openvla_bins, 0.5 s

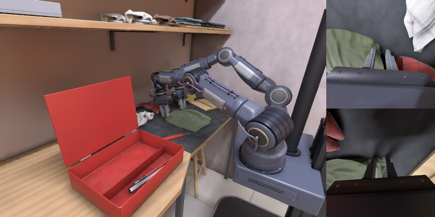R 132 -10 1231, 19 96 20, 65 -28 71, 23. L 14 38 1101, 19 96 20, -74 0 67, 24. Base. Camera 471, 2 -93 -38

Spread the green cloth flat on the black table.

128 118 125 128 128 128 53 127 117 124 128 128 128 55 128 128 128
